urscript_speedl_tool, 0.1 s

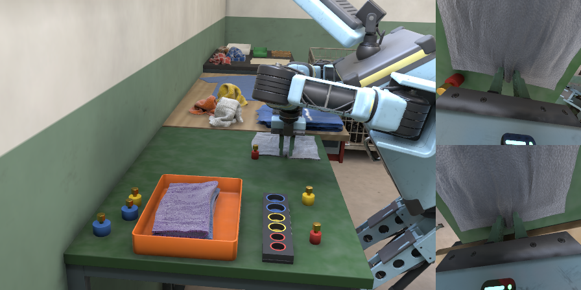R 274 514 1607, -2 100 -7, -99 -1 14, 20. L 244 514 1388, 1 100 6, 99 0 -13, 21. Base. Camera 530, 1 33 94, 100 -2 0

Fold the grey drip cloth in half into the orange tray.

speedl(in_tool([0.000, 0.000, 0.000, 0.00, 0.00, 0.00]), a=5) # right
rq_move(212) # right
speedl(in_tool([0.000, 0.000, 0.000, 0.00, 0.00, 0.00]), a=5) # left
rq_move(210) # left
set_base([0.000, 0.000, 0.00])
